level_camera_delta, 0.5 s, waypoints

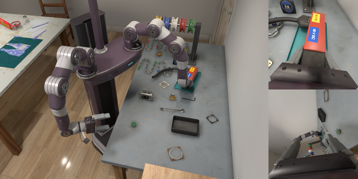R -190 985 768, 94 15 31, -16 99 -1, 94. L 365 1160 1266, 34 66 67, 88 1 -47, 63. Base. Camera 1204, -3 69 72, 100 4 0

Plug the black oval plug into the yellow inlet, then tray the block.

R500500500500500500500 L497507498497499503490 B500501500
